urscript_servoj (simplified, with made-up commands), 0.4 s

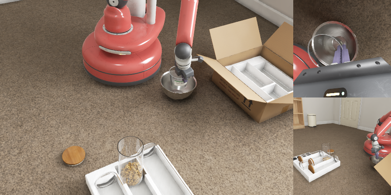R joints -93 60 -40 112 -103 -53 49, 212 424 148, -29 9 -95, 72 68 -15, 3. Torso joints 27. Camera 1457 553 1138, -71 -19 -67, -28 96 3
servoj([-1.6302, 1.0403, -0.6965, 1.9489, -1.7908, -0.9276, 0.8466])
rq_move(248)
set_torso([0.027])

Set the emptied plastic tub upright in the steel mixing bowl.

servoj([-1.5882, 1.1635, -0.6275, 1.8937, -1.6818, -0.8856, 0.7709])
rq_move(254)
